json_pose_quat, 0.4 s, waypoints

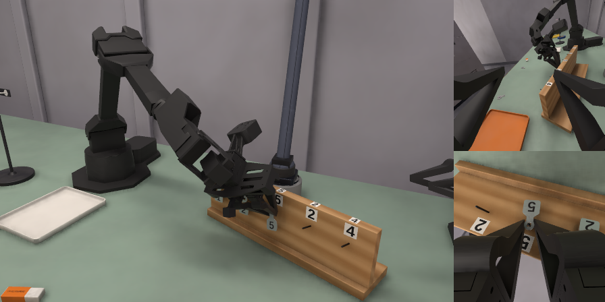R 240 33 96, -49 52 -70, -35 -85 -39, 12. L 290 264 212, 24 -97 -9, -94 -21 -29, 66. Camera 810 168 438, -87 -34 -36, -36 93 0
{"right": {"position": [0.240, 0.033, 0.096], "rotation": [0.246, -0.916, 0.110, 0.296], "gripper": 0.012}, "left": {"position": [0.290, 0.264, 0.212], "rotation": [0.333, 0.511, -0.533, 0.587], "gripper": 0.066}}

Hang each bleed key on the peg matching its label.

{"right": {"position": [0.236, 0.035, 0.095], "rotation": [0.246, -0.914, 0.115, 0.301], "gripper": 0.002}, "left": {"rotation": [0.333, 0.510, -0.533, 0.587]}}
